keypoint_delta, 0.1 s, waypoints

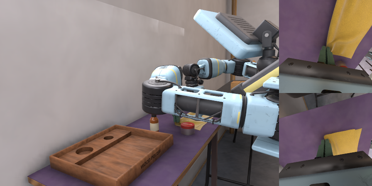R 277 304 1107, 5 100 -2, 83 -5 -56, 2. L 154 303 929, 4 100 -4, 83 -5 -56, 2. Base. Camera 327, -1 18 98, 100 6 0

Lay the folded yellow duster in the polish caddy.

R509414494502500498494501502 L508414493498500503506500499 B500500500
